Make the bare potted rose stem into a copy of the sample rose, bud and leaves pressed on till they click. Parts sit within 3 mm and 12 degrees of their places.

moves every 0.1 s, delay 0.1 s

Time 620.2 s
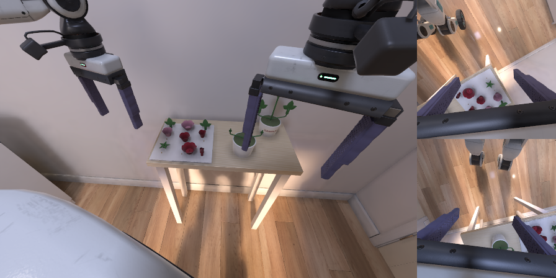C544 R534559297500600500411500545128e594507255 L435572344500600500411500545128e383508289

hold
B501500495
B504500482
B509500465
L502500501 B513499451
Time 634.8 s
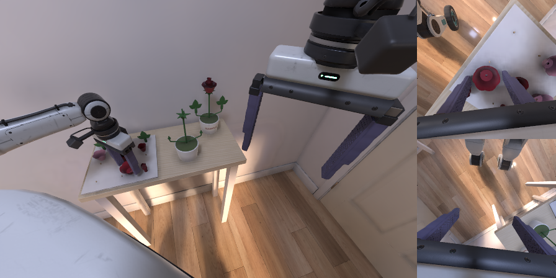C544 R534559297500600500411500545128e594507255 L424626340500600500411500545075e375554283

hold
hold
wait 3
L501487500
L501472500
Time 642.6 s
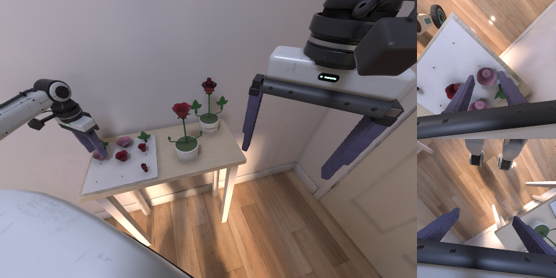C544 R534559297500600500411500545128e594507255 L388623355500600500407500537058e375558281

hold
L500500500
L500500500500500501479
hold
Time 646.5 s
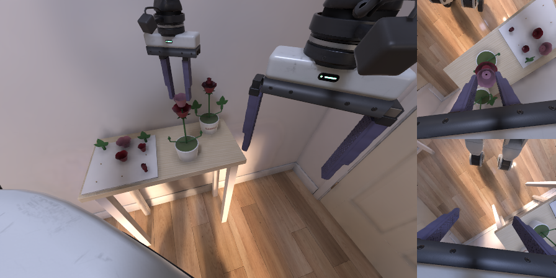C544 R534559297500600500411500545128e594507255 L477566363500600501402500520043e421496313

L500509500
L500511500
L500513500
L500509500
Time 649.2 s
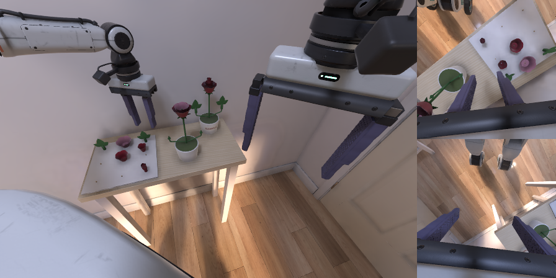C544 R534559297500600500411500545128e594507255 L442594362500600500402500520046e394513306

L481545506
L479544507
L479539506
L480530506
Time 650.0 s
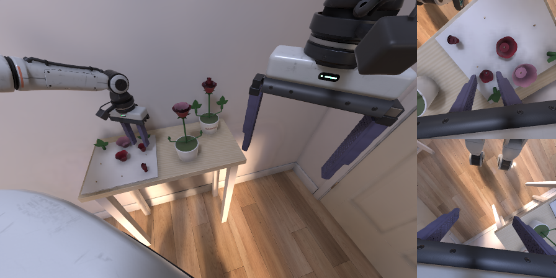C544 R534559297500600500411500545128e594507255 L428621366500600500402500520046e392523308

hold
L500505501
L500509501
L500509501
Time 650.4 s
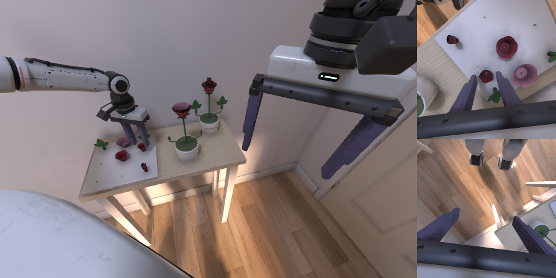C544 R534559297500600500411500545128e594507255 L428622367500600500402500520046e392523308

L500507500e505497504
L500504500
hold
hold
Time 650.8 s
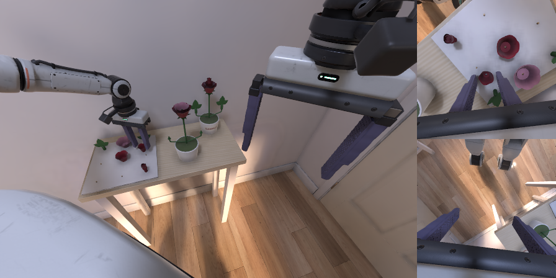C544 R534559297500600500411500545128e594507255 L428625367500600500402500520046e394523309

L500500500500500500479
hold
hold
hold
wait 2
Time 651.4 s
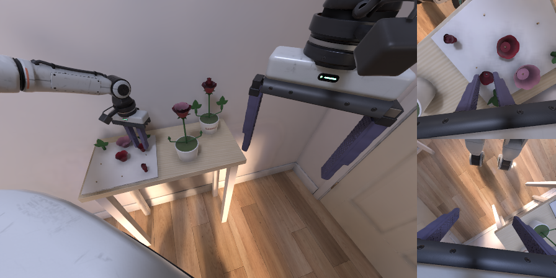C544 R534559297500600500411500545128e594507255 L428625367500600500402500520032e394523309

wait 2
L500488500500501500500
L500473500500502500500
L501461500499504500500
L503454499499506500500
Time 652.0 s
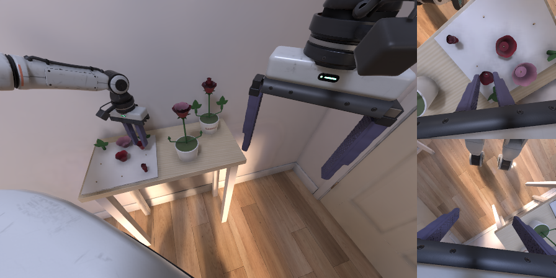C544 R534559297500600500411500545128e594507255 L428619367500600501402500522032e392522307

L510452499500508500500
L517454498500510501500
L524456498499512501500
L528458498499513500500
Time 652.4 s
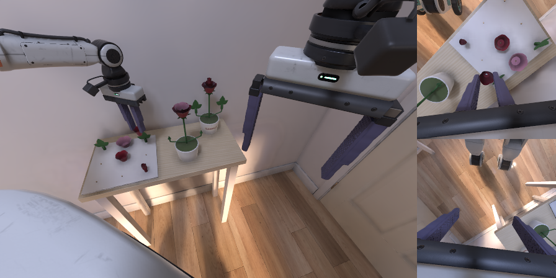C544 R534559297500600500411500545128e594507255 L432598367500600501406500533032e392516305

L529459498499513500500
L530459497500513500500
L530459497500513500500
L530459498500512500500
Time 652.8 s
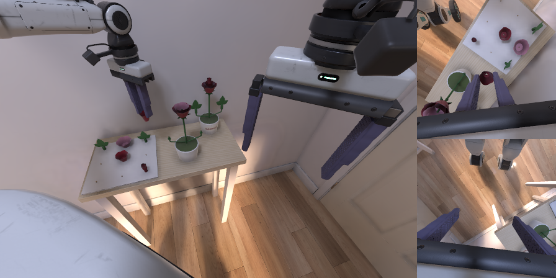C544 R534559297500600500411500545128e594507255 L445580365500600500414500551032e399506307

L534463498500511500500
L539470497500511500500
L544481497
L545492496
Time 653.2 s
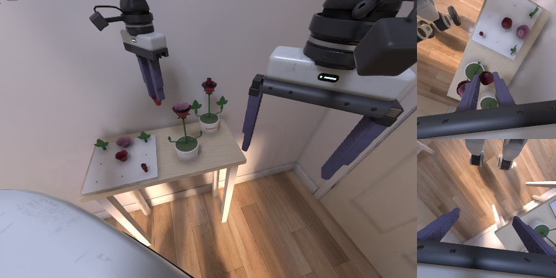C544 R534559297500600500411500545128e594507255 L460563364499600500425499566032e410498309

L537501497500500499500
L525506498
L512506499
hold
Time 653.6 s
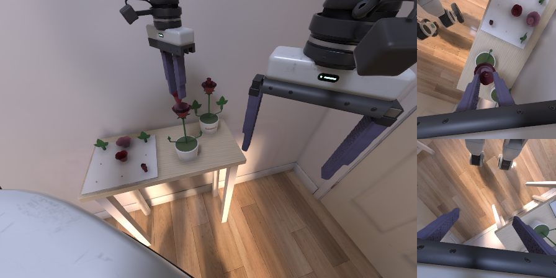C544 R534559297500600500411500545128e594507255 L475562363499600500426499567032e421494312

hold
hold
L500507501
L500514501
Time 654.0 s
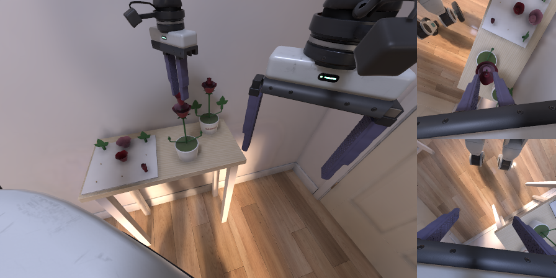C544 R534559297500600500411500545128e594507255 L477563363500600500426500567032e422495312

L499514501
L499510500
L500509500
L500509500
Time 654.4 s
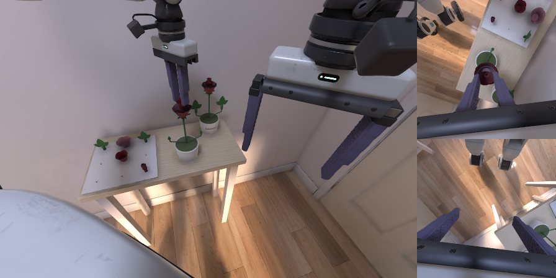C544 R534559297500600500411500545128e594507255 L477569363500600500426500567032e421496313

L500506500
hold
hold
L500500500500500500510
hold
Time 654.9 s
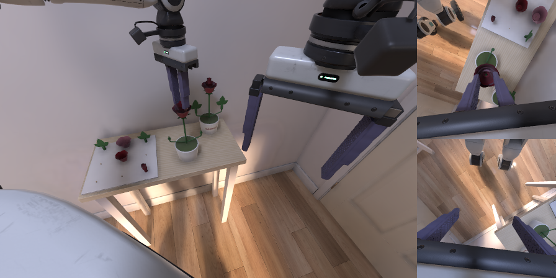C544 R534559297500600500411500545128e594507255 L477571363500600500426500567032e421497314

hold
hold
L500499500
L500494500
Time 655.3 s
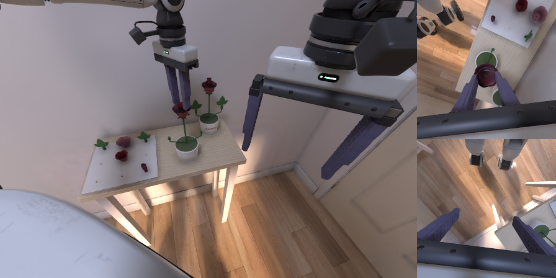C544 R534559297500600500411500545128e594507255 L477571363500600500426500567042e421497314

L497489500
L484486498500501500500
L468487495
L457495493500501500500
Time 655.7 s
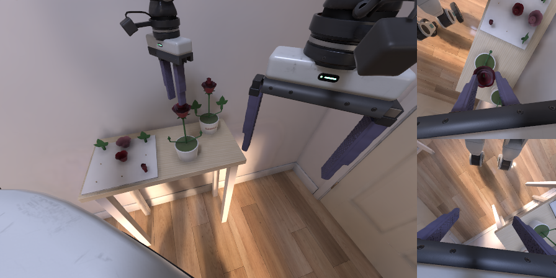C544 R534559297500600500411500545128e594507255 L472566363500600500426500568042e418496312

L453504492
L458517490499502501500
L466529487499502501496e467524490
L477539486500502501500
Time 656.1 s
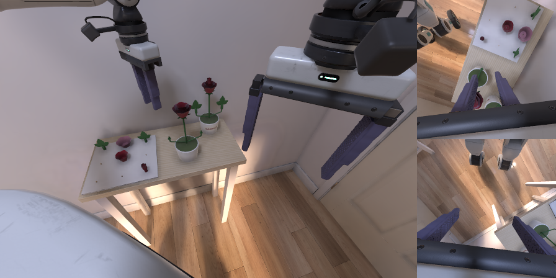C544 R534559297500600500411500545128e594507255 L454570358500600500428500569042e402501306

L485544486500502500493
L489545486
L490546486500501500500
L490546486500502501497
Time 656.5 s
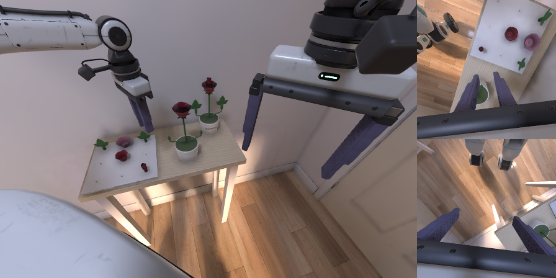C544 R534559297500600500411500545128e594507255 L447587353500600500429500571035e391512303

L489546485500502500495
L488545484500501500500
L488542483500501500500
L489534483
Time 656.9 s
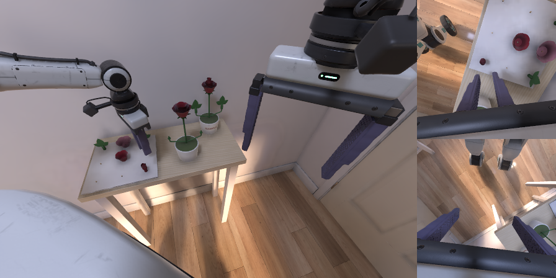C544 R534559297500600500411500545128e594507255 L442610345500600500431500572030e386521300

L490525486
L494513492
hold
hold
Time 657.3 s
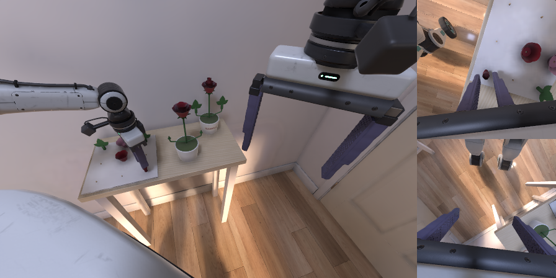C544 R534559297500600500411500545128e594507255 L438619340500600500432500573030e381529297

hold
L499505499
L499511499
L500512499
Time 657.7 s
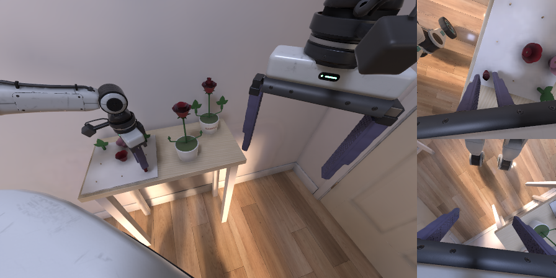C544 R534559297500600500411500545128e594507255 L438621340500600500431500573030e381529297

L500509500
hold
hold
L500500500500500500470
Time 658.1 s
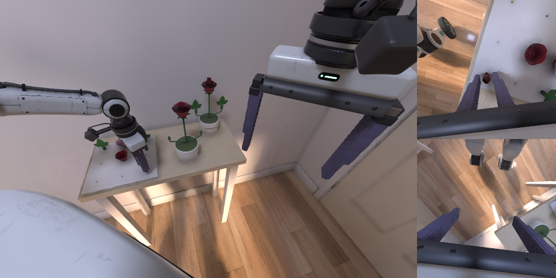C544 R534559297500600500411500545128e594507255 L438624340500600500431500573030e382528298

hold
hold
hold
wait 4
L500488500
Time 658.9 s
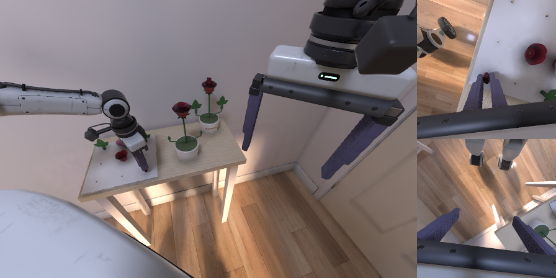C544 R534559297500600500411500545128e594507255 L438624340500600500431500573015e382528298

L500474500e492509491
L501463500
L502456501
L507453504
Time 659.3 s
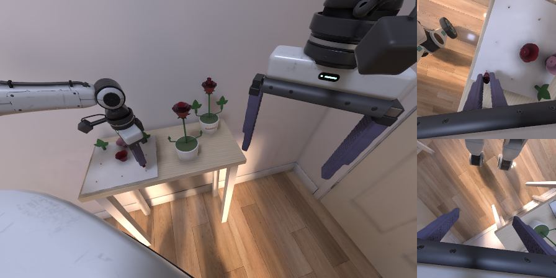C544 R534559297500600500411500545128e594507255 L438616340500600500431500573015e380532295

L513454507
L518456511
L522458513
L524459514500499499500
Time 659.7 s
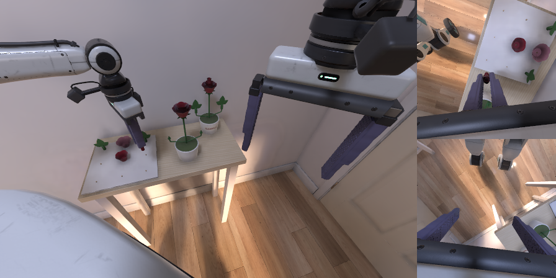C544 R534559297500600500411500545128e594507255 L444593343499600500431499573015e384520298

L525460514e525471511
L525460514e527473511
L525460515e527474509
L526461516
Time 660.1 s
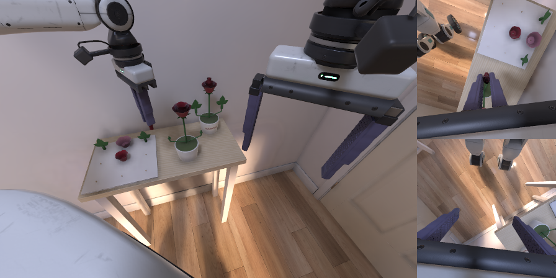C544 R534559297500600500411500545128e594507255 L454575349500600500431500572015e395505303

L528465517
L533476519
L536487521
L530498518
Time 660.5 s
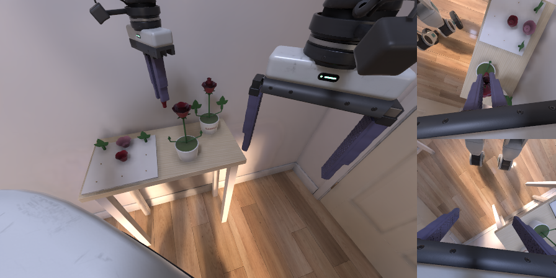C544 R534559297500600500411500545128e594507255 L467560357500600500431500572015e411496308

L520506513
L509505507
L502502502
L500500500
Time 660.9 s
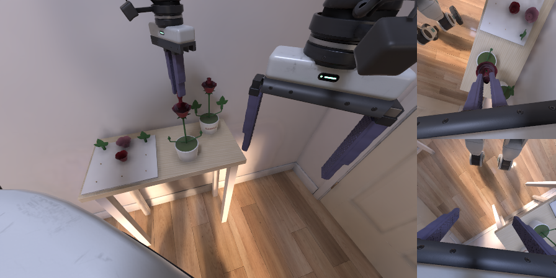C544 R534559297500600500411500545128e594507255 L477561363500600500431500572015e421495312

hold
L500502500
L500509500
L500517500
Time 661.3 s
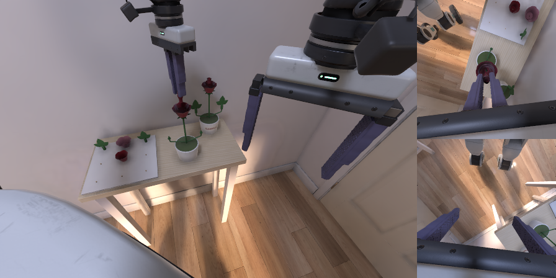C544 R534559297500600500411500545128e594507255 L477561363500600500431500572015e421495312

L500516500
L500510500
L500507500
L500507500
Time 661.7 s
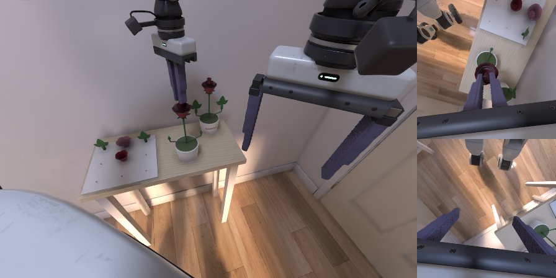C544 R534559297500600500411500545128e594507255 L477567363500600500431500572015e420496313

L500508500
L500508500
L500510500
L499513500
